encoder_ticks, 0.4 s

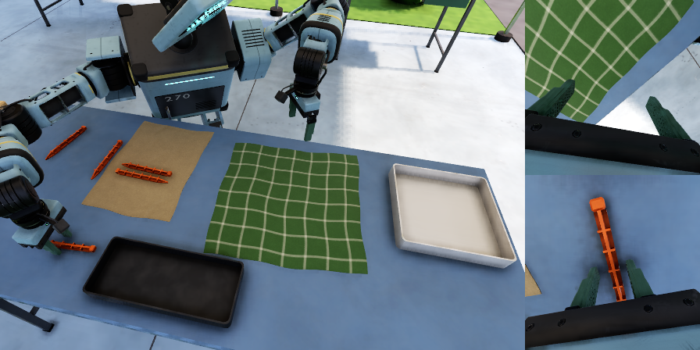R joints 122 55 -82 72 88 -97 -47, 596 -444 18, 0 1 -100, 90 -44 0, 42. L joints 0 136 42 105 126 -80 -49, 482 287 149, 0 0 -100, -100 0 0, 110. Torso joints 317. Base. Camera 1120 -78 750, -60 23 -76, 33 94 3
3436,2671,1116,2868,3044,950,1515,42,2052,3600,2522,3243,3484,1136,1488,110,317,0,0,2048

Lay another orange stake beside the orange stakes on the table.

3435,2671,1116,2869,3044,951,1515,10,2051,3600,2522,3243,3484,1136,1488,110,317,0,0,2048
